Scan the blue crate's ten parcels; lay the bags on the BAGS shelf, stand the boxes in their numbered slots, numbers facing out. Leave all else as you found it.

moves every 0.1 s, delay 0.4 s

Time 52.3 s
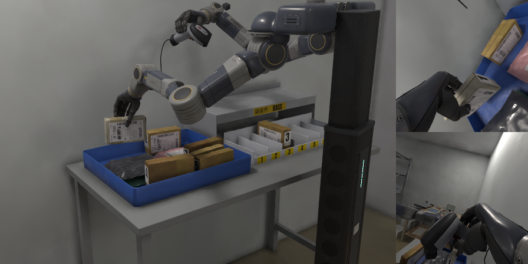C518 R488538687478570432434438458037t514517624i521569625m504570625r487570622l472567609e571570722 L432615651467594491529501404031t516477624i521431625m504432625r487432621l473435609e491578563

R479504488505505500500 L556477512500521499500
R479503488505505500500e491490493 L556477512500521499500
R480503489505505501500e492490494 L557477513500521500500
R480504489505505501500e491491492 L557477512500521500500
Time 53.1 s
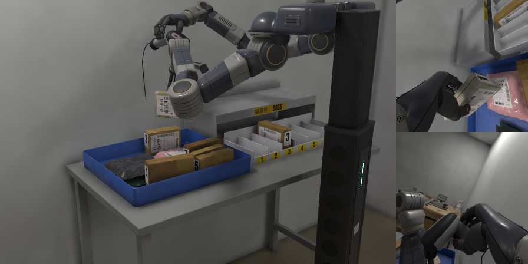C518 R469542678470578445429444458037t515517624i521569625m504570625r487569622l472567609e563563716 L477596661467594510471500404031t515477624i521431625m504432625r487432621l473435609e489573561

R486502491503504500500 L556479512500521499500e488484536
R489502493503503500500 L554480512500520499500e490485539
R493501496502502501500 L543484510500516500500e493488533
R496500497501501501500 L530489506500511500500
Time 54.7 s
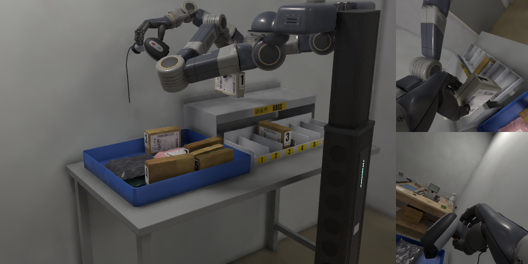C518 R450547669463584460424448461037t515517624i521569625m504570625r487569622l472567609e555556707 L530576673482594529415500447031t514477624i521431625m504431625r487432622l473435609e479560589

hold
L506508501500500499500
Rt502529493r501494498 L511519502499500499500
L517533504498500499500
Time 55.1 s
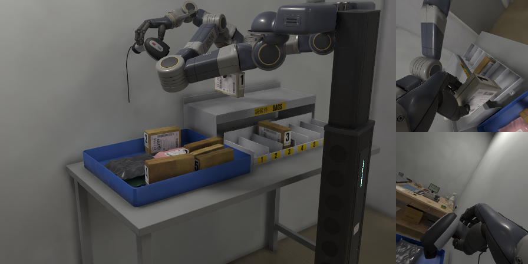C518 R450546669463584460424448461037t515517624i521569625m504570625r487569622l472567609e555556707 L530576674482594529415500447031t514477624i521431625m504431625r487432622l473435609e479560589

L522544505497500499500e506520506
L524549505497501498500e508522506
Rr500496499 L523550505497501498500e510525506
L521551504497500499500e511526505
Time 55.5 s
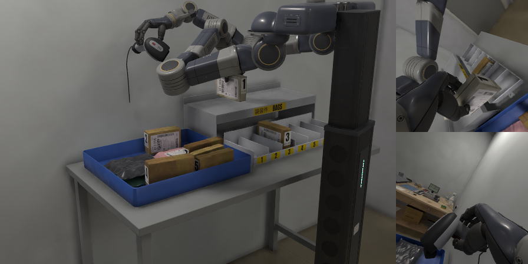C518 R450546669463584460424448461037t515517624i521569625m504570625r488569622l472567609e555556707 L532582674483595528416500446031t514477624i521431625m504431625r487432622l473435609e480563589

L520551504497500499500e512526504
L517551504498500499500e513525501
L514550503499500499500e513523498
L509547501
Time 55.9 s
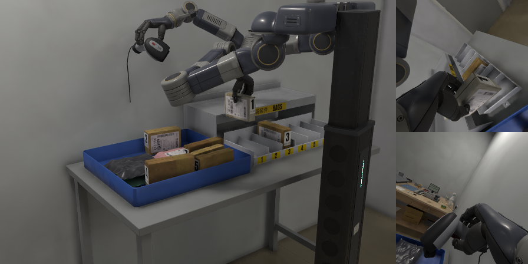C518 R450546669463584460424448461037t516517624i521569625m504569625r488569621l472567609e555556707 L542605677485596523415500447031t514477624i521431625m504431625r487432622l473435609e483573592

L504544500
L502536499500500500500
L502526499
L501515500
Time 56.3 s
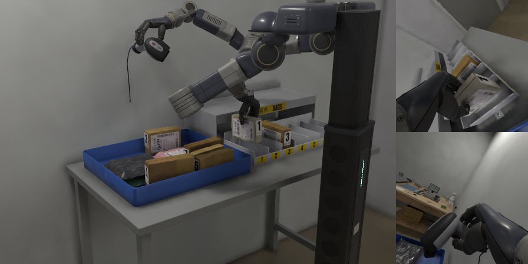C518 R450546669463584460424448461037t516517624i521569625m504569625r487569621l472567609e555556707 L548628678487597520415499447031t514477624i521431625m504431625r487432622l473435609e489584593

L501507500
hold
hold
hold
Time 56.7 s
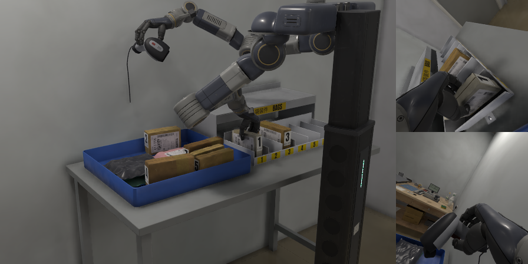C518 R450546669463584460424448461037t516517624i521569625m504569625r487569621l472567609e555556707 L549642678487597519415499447031t514477624i521431626m504431625r487432621l473435609e494590590

L501501500t500492499i500505499m500502500r500501500
Rt500530492m500493498 Lt500499500i500500501m500501500r500501500
Lt500501500i500498500m500498500r500498500l500498500
Lt500502500i500497500m500497500r500497500l500497500
Lt500503500i500496500m500496500r500495500l500496500
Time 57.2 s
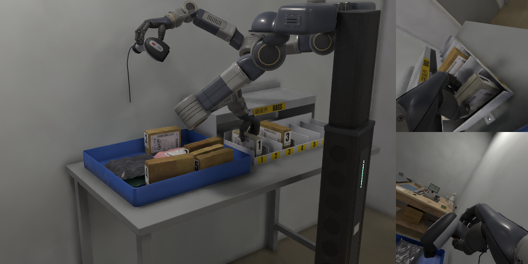C518 R450546669463584460424448461037t516517624i521569625m504569625r487569621l472567609e555556707 L549643678487597520415499447031t514477624i521431626m504432625r487432621l473435609e494591590

Lt500507500i500492500m500491500r500491500l500488500
Lt500507500i500492500m500492500r500491500l500487500
Lt500504500i500494499l500489500
hold
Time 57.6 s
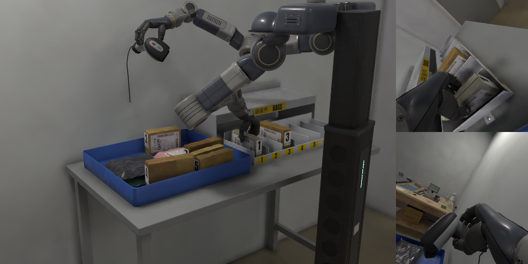C518 R450546669463584460424448461037t515517624i521569625m504570625r487569622l472567609e555556707 L549644678487597520415499447036t515480624i521429626m503429625r487430621l473433609e494591590

hold
R506499497 L501496500
R514499490 L501490500
R525499481 L502480499
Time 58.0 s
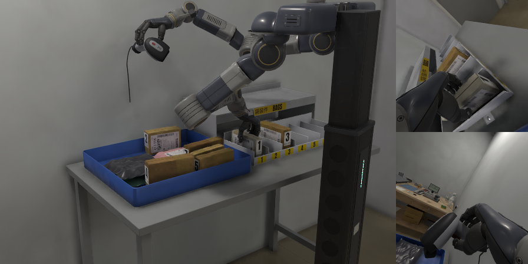C518 R450546669463584460424448461037t515517624i521569625m504570625r487569622l472567609e555556707 L549644678487597520415499447051t514486624i521421626m503421626r487421621l473419610e494591590

R536498472 L502470500
R537498471e512516511 L502470500
R529499478e509510508 L502477500
R517499487e505505504 L501486500
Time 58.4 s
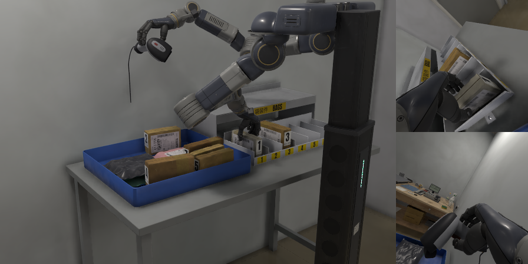C518 R454546666463584460424448461037t515517624i521569625m504570625r487569622l472567609e556558708 L548641678487597519415499447051t514486624i521420625m503421626r487420621l473418610e494591590

R507499494 L500494500
R502499499
hold
hold
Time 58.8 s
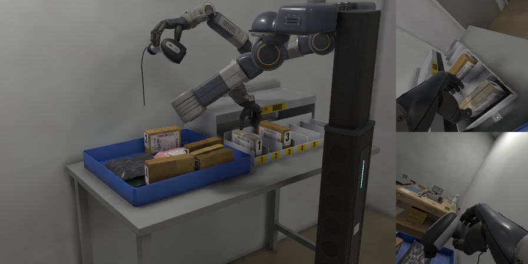C518 R467546656463584460424448461037t515517624i521569625m504570625r487569622l472567609e561565712 L549629678487597520415499447051t514486624i521420625m503421626r487420621l473418610e491587592

hold
hold
R501498499 L502500499
hold
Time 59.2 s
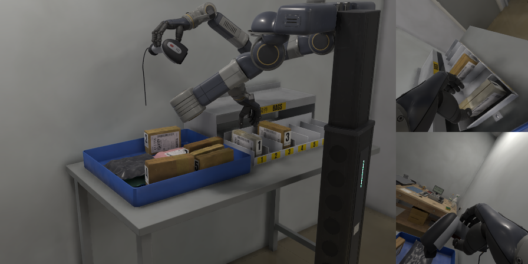C518 R468547655463584460424448461037t515517624i521569625m504570625r487569622l472567609e561565713 L549629678487597520415499447051t514486624i521420625m503421626r487420621l473418610e491586592

hold
hold
hold
B500502498
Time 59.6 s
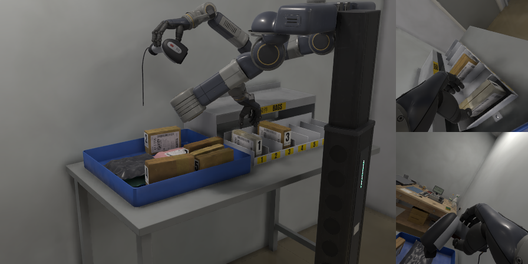C518 R468546655463584460424448461037t515517624i521569625m504570625r487569622l472567609e561565713 L549629678487597520415499447051t514486624i521420625m503421626r487420621l473418610e491586592

B501509487
B503520469
B504531452
B505538443
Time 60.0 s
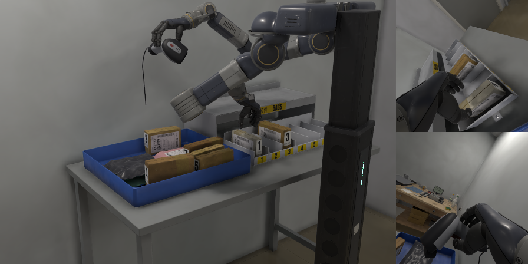C518 R468546655463584460424448461037t515517624i521569625m504570625r487569622l472567609e561565713 L549629678487597520415499447051t514486624i521420625m503421626r487420621l473418610e491586592

B506540441
B506536446
B504528458
B502516476
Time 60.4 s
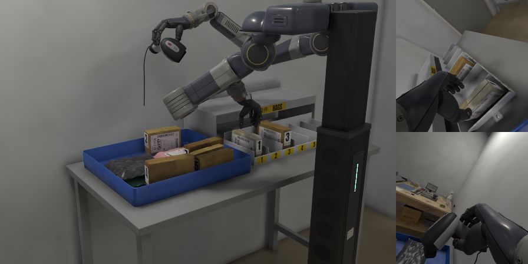C518 R466546663459584464420448470037t515517624i521569625m504570625r487569622l472567609e564565710 L549629677489597521410499457051t514486624i521420625m503421626r487420621l473418610e483586597

hold
L504499500
hold
hold
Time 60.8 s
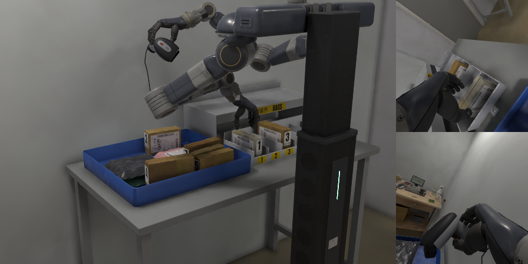C518 R461547672455584471416449481037t515517624i521569625m504570625r487569622l472567609e567565705 L545629674493597522405500470051t514486624i521420625m503421626r487420621l473418610e469586606

hold
hold
hold
hold
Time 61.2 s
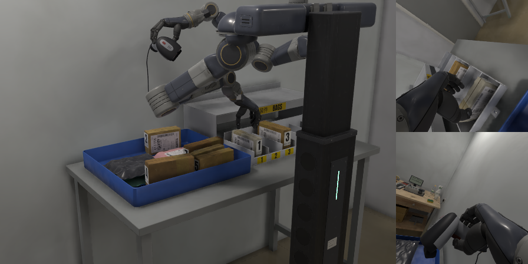C518 R463546674454584471417448482037t515517624i521569625m504570625r487569622l472567609e568565705 L547629675492597522404499471051t514486624i521420625m503421626r487420621l473418610e468586607

hold
R503499501 L502498499
R507502506499502500500 L500489498
R514505513498504499500 L498479496500502500500t501496500i500504500m501503500r500503500l500502500
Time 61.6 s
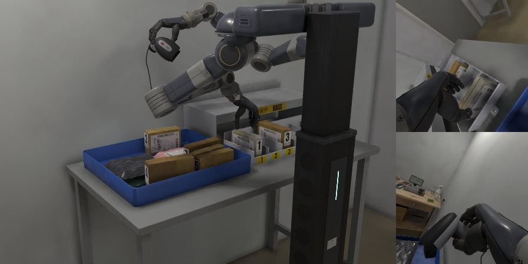C518 R462546673454584471416448482037t515517624i521569625m504570625r487569622l472567609e567565705 L546629674493597522404499471051t514486624i521420625m503421626r487420621l473418610e468586606

R524508524497506499500 L493471488501508500500t501494499i500502500m501502499l500503500
R531511534496508498500 L487468476501514500500t500497500i500503500m500503500l500501500
R535513538495509498500 L480472464502522500500t500496500i500502500l500501500
R535514537495509498500e534518509 L474480455502528500500t500491499i500505500m500503500
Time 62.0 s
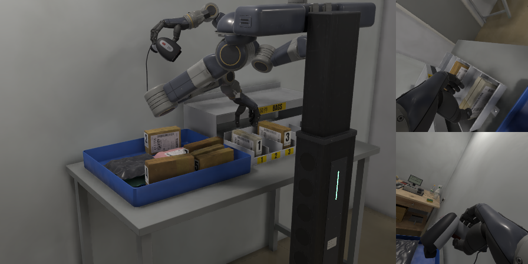C518 R464547675454584471416448484037t515517624i521569625m504570625r487569622l472567609e568566705 L546625674493597522404499471051t515486624i521420625m503421626r487420621l473418610e468586606

R535514537496509497500 L471487451502530500500t500501500i500501500m501500500
R535514537496509497500 L470492451503531500500m500499500
R535514538496509498500 L470499451502531499500m500499500
R535514539495509498500 L470506451501531499500e502494460
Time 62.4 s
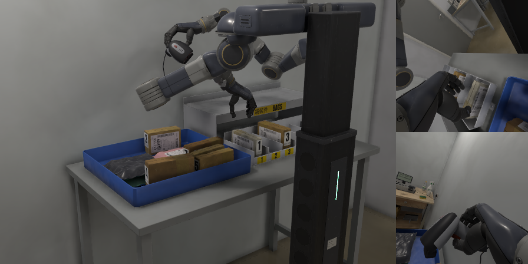C518 R477553690452583471414449498037t515517624i521569625m504570625r487569622l472567609e580574709 L539613662499596526400500497042t515481624i521424625m504424625r487423621l473420610e462579599

R535514538495509498500 L470513452501531499500e504493463
R534513538495509498500 L471518454501530499500e505493466
R534513537496509497500 L475524459501527499500e506495472
R533513535496508497500 L480528466501522499500e506497479
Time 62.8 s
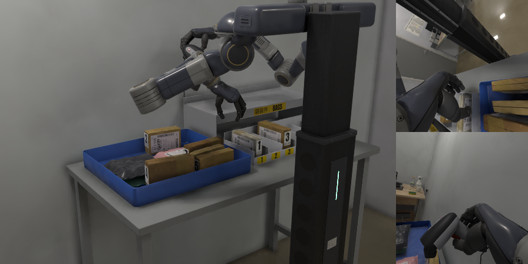C518 R492559707451583473413453513037t515517624i521569625m504570625r487569622l472567609e594582711 L526611641513595528409500542043t515482624i521424625m504424625r487423621l473421610e460575579

R526510527497506498500 L487526478500513499500
R517506519498505499500 L494521490499506500500
R508503509 L499512497
R503501502
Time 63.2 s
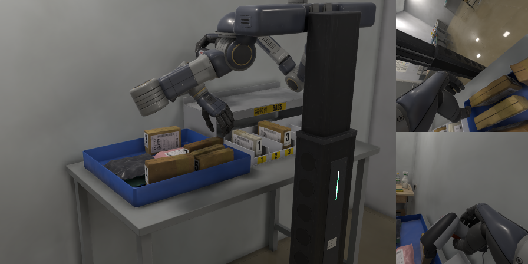C518 R504565722450582474414456527037t515517624i521569625m504570625r487569622l472567609e606588709 L516618624524594524431499572043t515482624i521424625m504424625r487423621l473421610e463573563

hold
L501500499
hold
hold
